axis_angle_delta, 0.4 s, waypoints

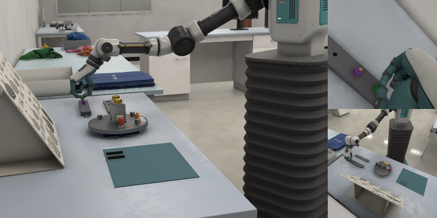R 554 -626 30, 0 0 -100, 94 -34 0, 0, tips 17 37 107, 19 53 109, 7 44 74, -10 40 66, -21 39 59. Base. Camera 1465 806 407, -67 -70 -25, -72 69 -2

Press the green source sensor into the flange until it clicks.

position: 0.0 0.0 -0.1; thumb: 0.1 0.6 -0.3; index: 0.1 -0.5 -0.3; middle: 0.0 0.0 -0.5; ring: 0.0 0.0 -0.5; little: 0.1 0.1 -0.3
base: 0.0 0.0 0.0
